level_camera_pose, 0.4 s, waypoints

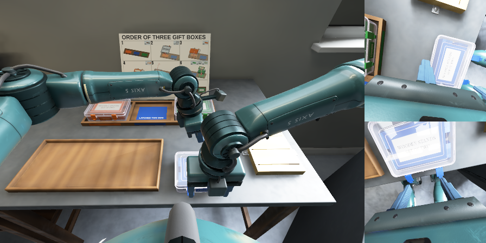R 65 401 177, -1 100 0, 100 1 3, 74. L 58 394 345, 27 96 1, 2 1 -100, 0. Base. Head 0 43. Camera 477, 0 68 73, 100 0 0
R516600294499600500600501503074 L515598336527596501502501400000 B500500500 E500500

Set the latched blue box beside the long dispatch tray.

R516608295500600500600500503074 L515608336527596501503500400000
